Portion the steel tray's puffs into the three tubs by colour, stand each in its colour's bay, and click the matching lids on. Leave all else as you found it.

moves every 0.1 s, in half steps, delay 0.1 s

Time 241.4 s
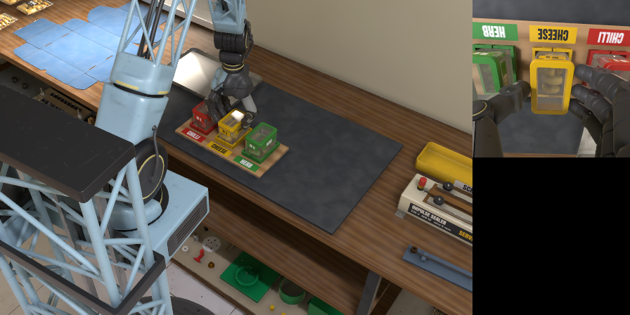C545 R495756551501600502421499562058t500459676i530539678m500539678r470539678e480585498

Rt500497500
Rt500499500
R500492500
R500480500
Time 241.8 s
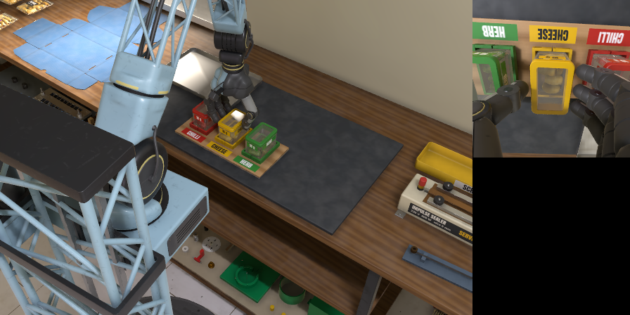C545 R495756551500600502421499561063t500456676i530542678m500542678r470542678e480585498

R500472500t500504500i500497500m500496500r500496500
R501474503497500501500t500505500i500495500m500495500r500495500
R501482503t500505500m500495500r500495500
Rt500501500i500500501m500499500r500499500
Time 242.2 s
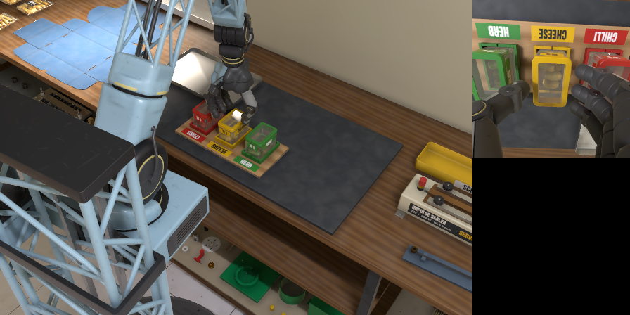C545 R495751552500600501421500561057t500458676i530539678m500539678r470539678e479582495

Rt500504500i500499500m500498500r500498500
Rt500502500i500499500
Rt500505500i500494500m500495500r500495500
Rt500507500i500492500m500492500r500492500
Rt500510500i500489500m500490500r500490500
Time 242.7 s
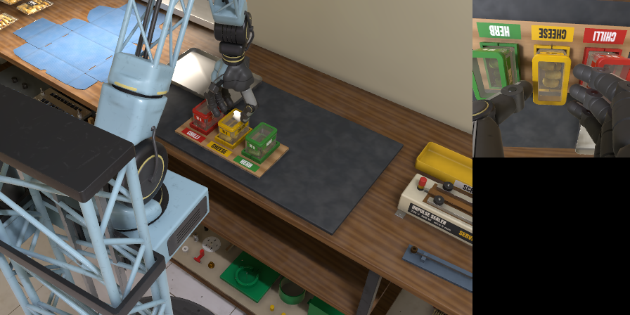C545 R495750552500600500421500562051t500462676i530537678m500536678r470536678e479582495

Rt500501500i500499500m500499500r500499500
Rt500505499i500498499m500498499r500498499
Rt500502500i500498500m500498500r500498500
Rt500505500i500495500m500495500r500495500
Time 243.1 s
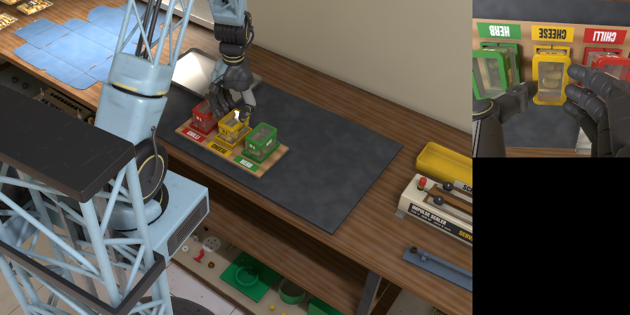C545 R495750552500600500421500562039t500468676i530530678m500530678r470530678e479582495

Rt500505500
Rt500501500i500499500m500499500r500499500
Rt500504499i500498500m500498500r500498500
Rt500501500m500499500
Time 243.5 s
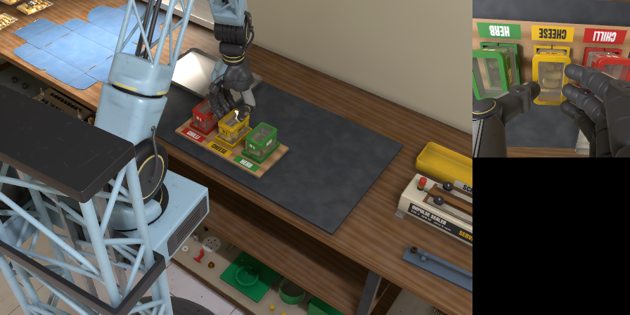C545 R495750552500600501421500562029t500473675i530526678m500525678r470525678e479582495

Rt500502500i500499500r500499500
Rt500504499i500498499m500498499r500498499
Rt500501500i500499500m500499500r500499500
Rt500499500
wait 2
R500512500
R500524500
R501528498
